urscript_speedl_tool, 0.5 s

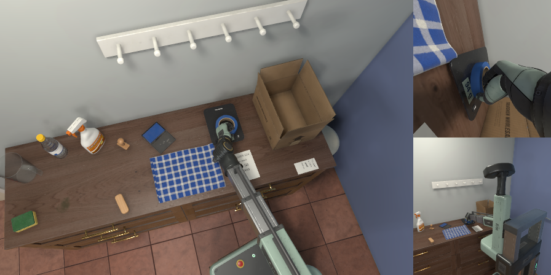R 121 1356 578, 56 76 33, -51 0 86, 10, tips 16 36 124, 21 61 126, 4 61 125, -13 56 121. Camera 2218, 0 93 38, 100 0 0

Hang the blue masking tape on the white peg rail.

speedl(in_tool([-0.050, 0.000, -0.098, 0.00, 0.00, 0.00]), a=5)
rq_move(255)
set_thumb([-0.001, -0.001, 0.003])
set_index([0.001, -0.003, -0.003])
set_middle([-0.001, -0.003, 0.000])
set_ring([0.000, 0.000, 0.000])
